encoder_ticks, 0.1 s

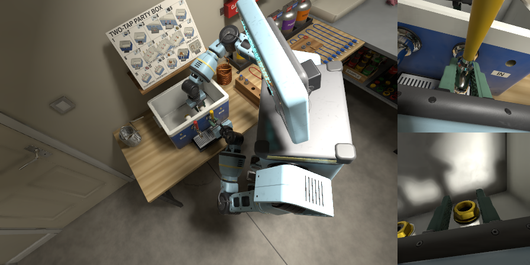R joints 113 38 -119 98 97 -74 -80, 459 -237 145, -10 -10 -99, -69 -71 14, 42. L joints 44 11 -78 117 -16 -61 -129, 363 -143 163, 68 -63 -36, -68 -73 0, 23. Torso joints 497. Base. Camera 175 386 1079, 24 -42 -87, -96 -22 -16
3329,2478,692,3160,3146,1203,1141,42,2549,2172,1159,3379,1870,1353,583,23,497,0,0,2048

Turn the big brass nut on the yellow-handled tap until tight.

3327,2617,698,3290,3027,1409,1173,42,2549,2171,1159,3378,1872,1353,583,0,497,0,0,2048
